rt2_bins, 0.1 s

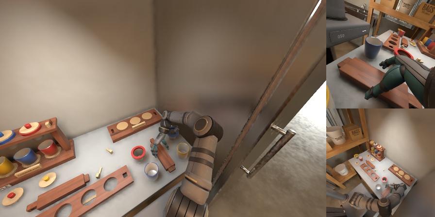R 376 -114 41, -42 0 -91, 1 100 0, 76, tips 13 -5 105, 20 84 106, 6 84 105. Base. Camera 12 111 711, 66 -42 -62, -54 -84 0

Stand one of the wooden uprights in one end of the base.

0 128 128 125 128 128 128 13 128 128 128 128 128 128 128 128 128 128 128 128
